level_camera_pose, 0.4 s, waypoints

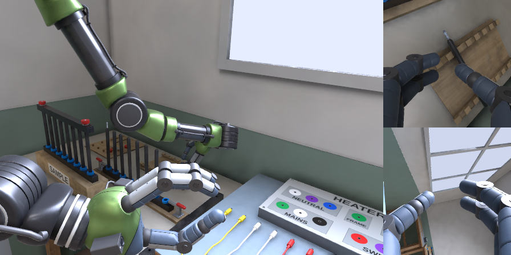R 26 197 286, 96 -25 7, -25 -97 -2, 30, tips 0 -24 146, 12 23 147, -12 23 147. L -9 488 981, -57 78 24, -17 -40 90, 18, tips 0 18 145, 12 -17 146, -12 -17 147. Base. Camera 619, 1 34 94, 100 -3 0
R507549321596475507475403498030t500500500i500500500m500500500 L498622495443578524483460590018t500500500i500500500m500500500 B500500500

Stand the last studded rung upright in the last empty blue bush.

L493632508472596505446480582019
